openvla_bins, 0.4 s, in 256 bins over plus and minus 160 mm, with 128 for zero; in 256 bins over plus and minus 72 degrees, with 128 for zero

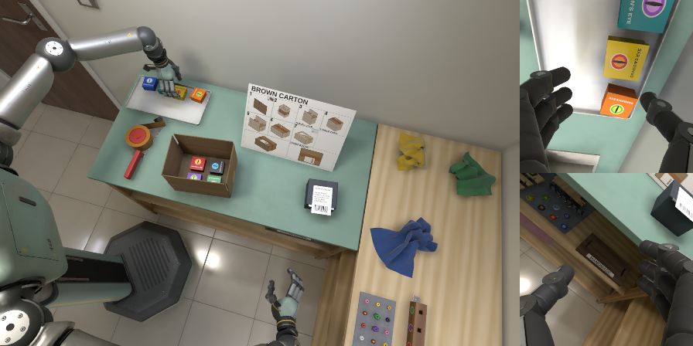R 81 384 1066, -1 -59 81, 82 -46 -33, 70, tips 0 -45 145, 23 43 147, 0 43 146, -23 43 147. L -375 -389 1335, 12 38 92, 19 -92 35, 75, tips 0 47 145, 23 -46 146, 0 -46 146, -23 -46 146. Base. Camera 1224, 0 -35 -94

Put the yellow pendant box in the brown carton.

128 128 128 128 128 128 143 128 128 128 128 128 128 128 128 128 128 128 128 121 124 166 128 129 131 153 128 128 128 128 128 128 128 128 128 128 128 128 128 128 128
